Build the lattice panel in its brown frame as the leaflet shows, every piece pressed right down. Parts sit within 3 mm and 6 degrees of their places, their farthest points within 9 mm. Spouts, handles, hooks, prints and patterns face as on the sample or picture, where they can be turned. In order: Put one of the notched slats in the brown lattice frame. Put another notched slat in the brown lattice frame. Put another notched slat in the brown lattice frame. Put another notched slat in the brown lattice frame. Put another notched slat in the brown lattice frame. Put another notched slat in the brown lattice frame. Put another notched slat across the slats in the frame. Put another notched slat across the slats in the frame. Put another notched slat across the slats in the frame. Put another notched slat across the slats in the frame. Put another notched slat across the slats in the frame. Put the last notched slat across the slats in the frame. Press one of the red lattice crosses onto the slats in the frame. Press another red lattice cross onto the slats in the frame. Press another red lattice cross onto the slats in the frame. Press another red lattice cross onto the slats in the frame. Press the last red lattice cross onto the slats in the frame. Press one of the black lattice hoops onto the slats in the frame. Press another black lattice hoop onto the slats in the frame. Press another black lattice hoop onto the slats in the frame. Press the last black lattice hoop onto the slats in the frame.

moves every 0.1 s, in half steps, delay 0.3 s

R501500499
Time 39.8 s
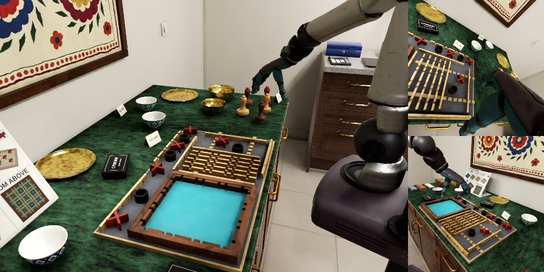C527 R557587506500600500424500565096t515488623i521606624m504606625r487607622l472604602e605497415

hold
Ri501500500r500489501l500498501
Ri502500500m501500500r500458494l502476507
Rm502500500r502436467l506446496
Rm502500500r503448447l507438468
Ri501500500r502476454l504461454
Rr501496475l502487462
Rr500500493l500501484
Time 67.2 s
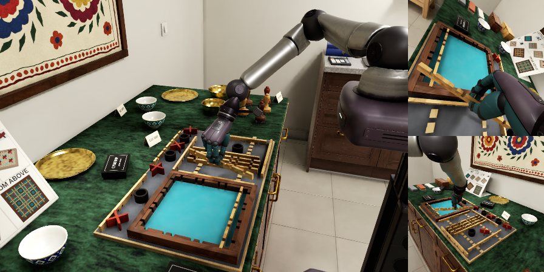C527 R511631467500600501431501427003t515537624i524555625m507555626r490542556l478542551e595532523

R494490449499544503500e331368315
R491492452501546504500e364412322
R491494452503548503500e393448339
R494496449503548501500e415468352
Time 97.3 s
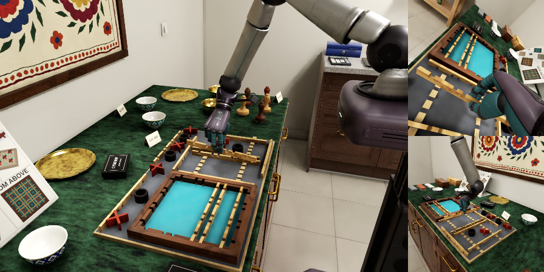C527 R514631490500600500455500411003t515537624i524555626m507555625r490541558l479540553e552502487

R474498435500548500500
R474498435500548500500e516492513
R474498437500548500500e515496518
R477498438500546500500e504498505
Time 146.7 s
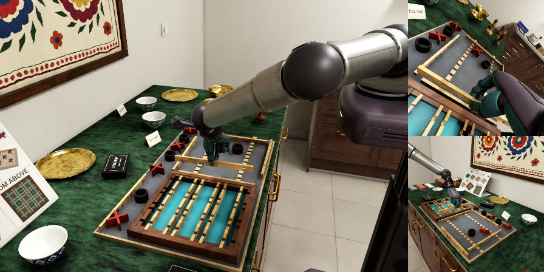C527 R507631468501600500532499595003t515538624i523556626m507556625r490543556l478541551e548533382

R463500371e533514469
R461500372e527516475
R461498372497498499500
R462498373
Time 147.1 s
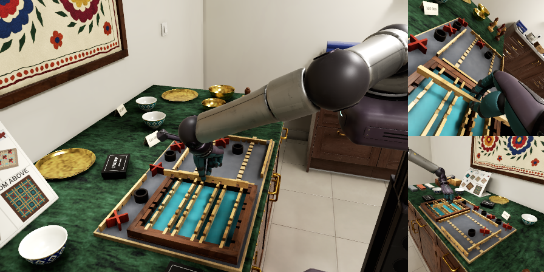C527 R499631443502600500532499595003t515538624i523556626m507556625r490543556l478541551e555534374

R464502381
R469512392
R474524414e496536506
R483534436e493542509
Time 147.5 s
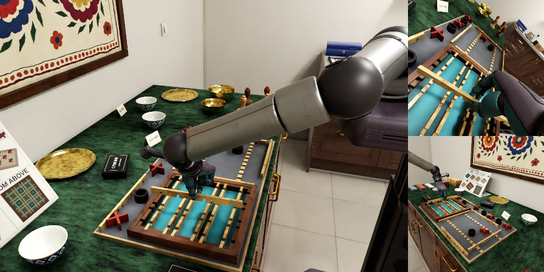C527 R492631421502600500532499595003t515538624i523556626m507556625r490543556l478541551e559536370

R491534463
R497530482
R500518494
hold
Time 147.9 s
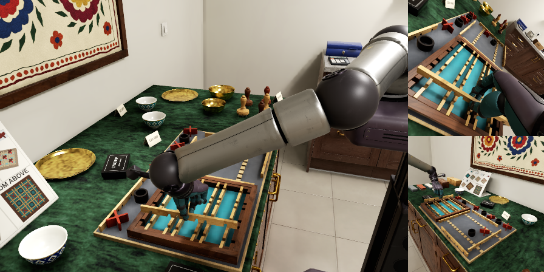C527 R488635407502600500532499595003t515538624i523556626m507556625r490543556l478541551e559541371

R503502501
hold
hold
R503498501
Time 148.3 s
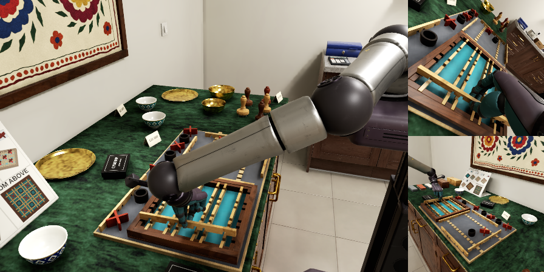C527 R487638405502600500532500595003t515538624i523556626m507556625r490543556l478541551e558545372

Rl501499503
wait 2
Rl501499502
hold
Rl501499502
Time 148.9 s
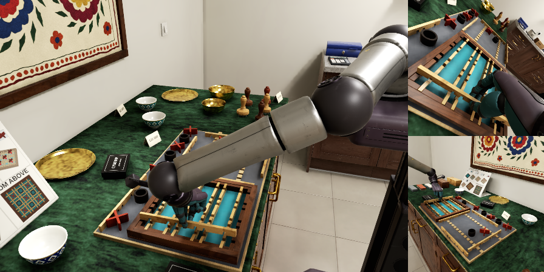C527 R487639405502600499532500595003t515538624i523556626m507556625r490543556l479540553e558545372

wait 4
R501502497506502500500
R500508496513504500500
R500510496513504500500
R502510499
R503508501
